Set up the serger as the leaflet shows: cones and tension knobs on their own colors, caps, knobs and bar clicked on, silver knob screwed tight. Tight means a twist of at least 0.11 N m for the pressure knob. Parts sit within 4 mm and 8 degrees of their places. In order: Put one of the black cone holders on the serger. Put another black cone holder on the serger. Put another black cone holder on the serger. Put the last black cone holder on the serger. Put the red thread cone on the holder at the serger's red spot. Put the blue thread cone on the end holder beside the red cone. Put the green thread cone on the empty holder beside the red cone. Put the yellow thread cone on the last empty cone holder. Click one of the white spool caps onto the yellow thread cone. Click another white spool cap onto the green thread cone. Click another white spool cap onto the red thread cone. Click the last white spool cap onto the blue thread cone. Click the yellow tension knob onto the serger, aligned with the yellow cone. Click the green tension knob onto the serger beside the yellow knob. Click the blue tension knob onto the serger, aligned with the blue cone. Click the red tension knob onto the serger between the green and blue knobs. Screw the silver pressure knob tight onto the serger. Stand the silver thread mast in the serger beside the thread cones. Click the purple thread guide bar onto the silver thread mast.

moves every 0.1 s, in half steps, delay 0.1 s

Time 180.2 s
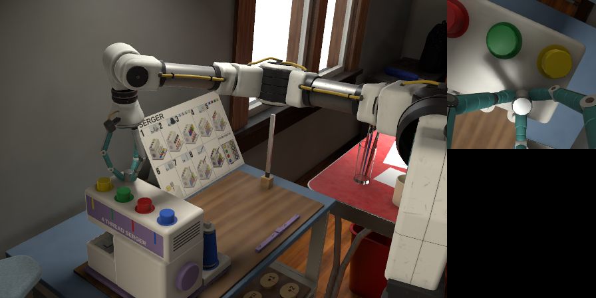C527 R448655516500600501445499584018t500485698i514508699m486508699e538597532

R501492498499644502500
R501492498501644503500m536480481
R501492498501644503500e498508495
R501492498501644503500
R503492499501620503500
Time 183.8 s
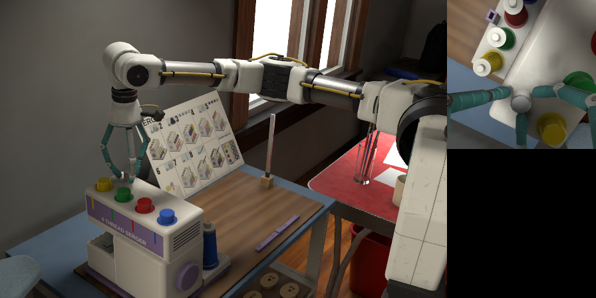C527 R448654516500600501454501411033t500477699i520511699m480512699e538593533

R503496497501358498500
R501496496501358498500e498492499
R501498498501358498500
R501498498501358498500
R501496496501358498500
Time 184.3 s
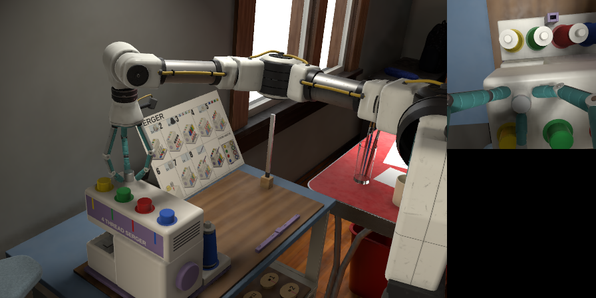C527 R448654516500600501548501412033t500477699i520511699m480512699e538592533

R501498496501358498500e498490499
R501498496501358498500
R501498496501358498500
R501496498501366498500
R501496496500402500500
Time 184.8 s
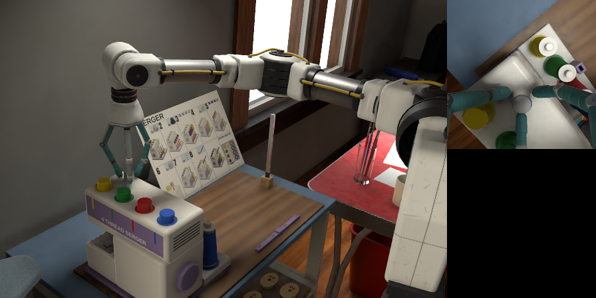C527 R448654516500600501600500491033t500477699i520511699m480512699e538591533

R501496496500444500500
hold
hold
hold
hold
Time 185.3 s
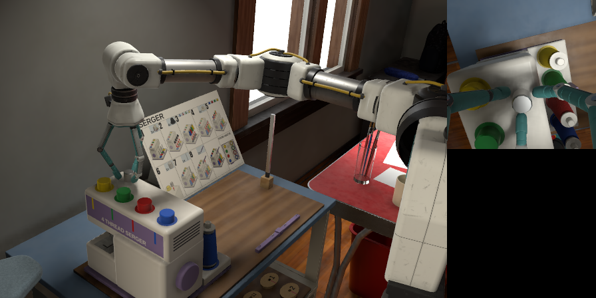C527 R448654516500600501599500516033t500477699i520511699m480512699e538591534

R501498496500504500500t500505500i496497500m504498500
R501498496500510500500i492495500m509495500
R501498496500518500500t500505500i496498500
R501498496500532500500t500505500i500501500m504498500
R501498496500566500500t500501500i498499500m501499500e499496497
R501498498501602503500t500511496i483491494m514491494
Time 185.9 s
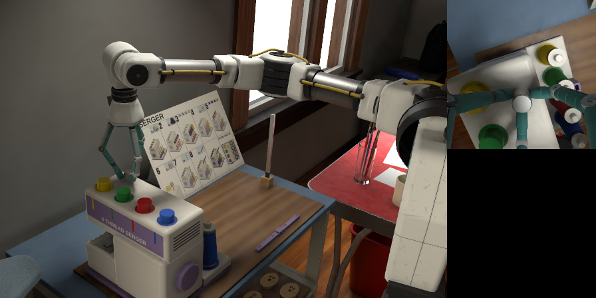C527 R448654516500600501600500499023t500482700i517510700m486510700e538591533

R503498499501628503500t500522491i469482486m527483487
R503496499501638503500t500525490i465481483m532480484
R503496497499642502500t500519493i471486488m526484488
R501496496499644502500i472486488e497504497
R503496497499644502500t500522492i468484486m530482486
